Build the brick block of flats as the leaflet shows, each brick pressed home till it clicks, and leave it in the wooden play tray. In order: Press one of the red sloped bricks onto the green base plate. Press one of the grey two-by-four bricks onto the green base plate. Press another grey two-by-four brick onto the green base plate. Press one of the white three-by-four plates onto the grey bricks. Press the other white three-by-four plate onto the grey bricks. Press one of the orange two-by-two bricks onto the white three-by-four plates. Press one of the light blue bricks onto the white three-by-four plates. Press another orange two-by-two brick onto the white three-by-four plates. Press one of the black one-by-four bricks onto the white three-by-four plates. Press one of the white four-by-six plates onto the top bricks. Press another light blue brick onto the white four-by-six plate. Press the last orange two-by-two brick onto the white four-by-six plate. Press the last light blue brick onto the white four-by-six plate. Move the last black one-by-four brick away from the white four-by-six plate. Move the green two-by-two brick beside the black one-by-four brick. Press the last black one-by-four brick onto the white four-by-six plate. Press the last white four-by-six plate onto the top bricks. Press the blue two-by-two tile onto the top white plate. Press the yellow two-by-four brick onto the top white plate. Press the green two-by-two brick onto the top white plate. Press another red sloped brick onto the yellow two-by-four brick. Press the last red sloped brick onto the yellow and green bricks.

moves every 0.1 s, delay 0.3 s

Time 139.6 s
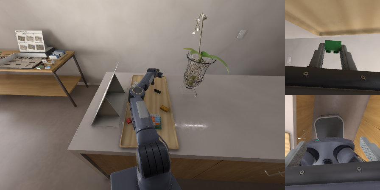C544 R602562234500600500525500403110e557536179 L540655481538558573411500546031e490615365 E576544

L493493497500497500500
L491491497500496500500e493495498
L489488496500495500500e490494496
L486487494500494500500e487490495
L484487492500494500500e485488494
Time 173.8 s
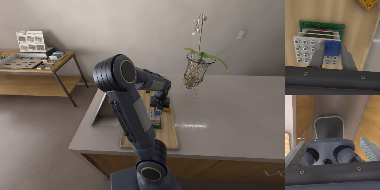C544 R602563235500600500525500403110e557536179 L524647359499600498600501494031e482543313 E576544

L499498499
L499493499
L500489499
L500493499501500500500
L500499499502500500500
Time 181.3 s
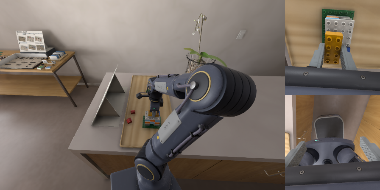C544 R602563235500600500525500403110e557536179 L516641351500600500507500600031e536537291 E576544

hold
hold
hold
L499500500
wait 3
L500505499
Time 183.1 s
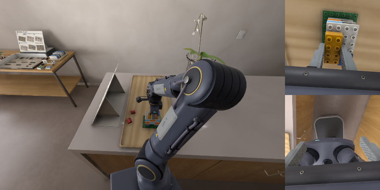C544 R602563235500600500525500403110e557536180 L516646352500600499505501600031e535537295 E576544

Le491500510
hold
hold
L499508500
L499501500500500499510
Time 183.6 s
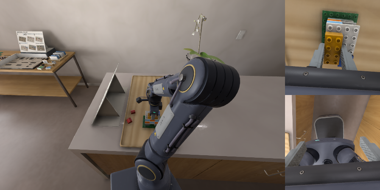C544 R602563235500600500525500403110e557536180 L516647352500600500505500600031e533537297 E576544

L500500500500500499508
hold
L499500499
hold
hold
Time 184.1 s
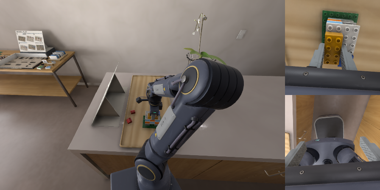C544 R602562235500600500525500403110e557536179 L516647351500600500505500600031e534537295 E576544

L499497499
L499487499
L499478502500500500503
L499479515500501500500
L498485530500502500500
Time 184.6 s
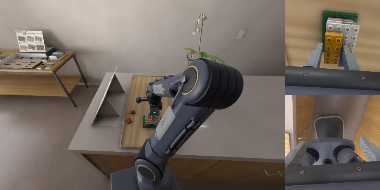C544 R602562235500600500525500403110e557536179 L516646351501600500505500600039e533537295 E576544

L497494539500502500500e476498530
L497501540500503500500e462498535
L497504537500503500500e457501534
L498503530e470504527
L498501524501501500500e495506521
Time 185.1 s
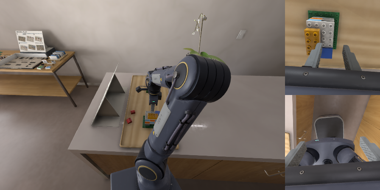C544 R602563235500600500525500403110e556536179 L515639365500600499508501600042e530537299 E576544

L499502521501502500500e515508519
L500504521
L499505526500502500500
L497507537501503500500
L497510546501503500500
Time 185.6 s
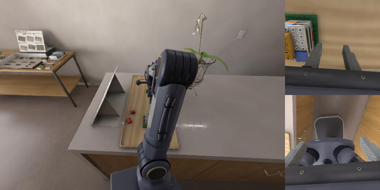C544 R602563235500600500525500403110e557536179 L515640380500600499512501599042e521539314 E576544

L497512551500503500500
L497514554500504500500
L496515553501504499500
L496516551501503499500
L497517548501503500500
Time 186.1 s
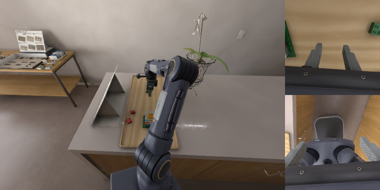C544 R602563235500600500525500403110e556536179 L514646404500600499517501598042e533554333 E576544

L498518543501503500500
L498517530501502500500
L498513517
L500506507
hold
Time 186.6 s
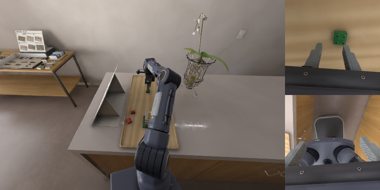C544 R602563234500600500525500403110e556536179 L512655429500600498523502597042e530579355 E576544

hold
hold
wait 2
L499498499
hold
L499498498
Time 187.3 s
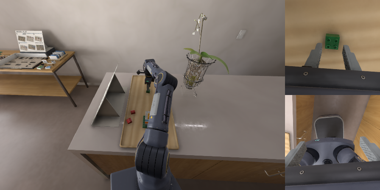C544 R602563234500600500525500403110e556536179 L512659433500600499524501597042e528585358 E576544

hold
hold
L499500499
L499505499
L499512498
L499516498
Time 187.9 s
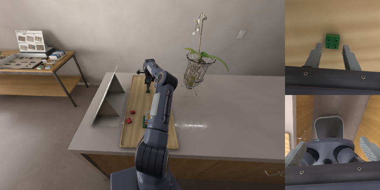C544 R602563234500600500525500403110e556536179 L512659433500600499524501597042e528585358 E576544

L500517499501501500500
L500513498
L500506498500500500460
hold
hold
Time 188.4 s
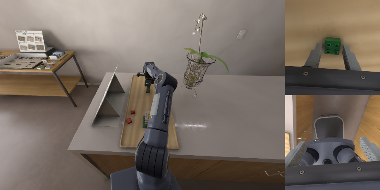C544 R602563234500600500525500403110e556536179 L512664433500600499524501597042e529587359 E576544

L499499499
hold
hold
hold
hold
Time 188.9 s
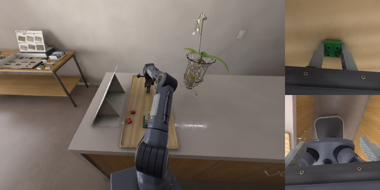C544 R602563234500600500525500403110e556536179 L512667433500600499524501597031e529588359 E576544

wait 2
L499497499
L499486499
L499474497500501500500
L499470485500508500500
L498471470500516500500e510463478
L497474457500523500500
L496477447500529500500
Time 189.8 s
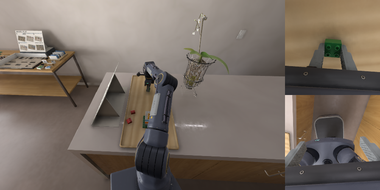C544 R602563234500600500525500403110e556536178 L512664433500600500524500597031e528585358 E576544

L496480442499532500500
L496482440499532500500
L496484442499531500500
L496485441499531500500
L495486440499532500500
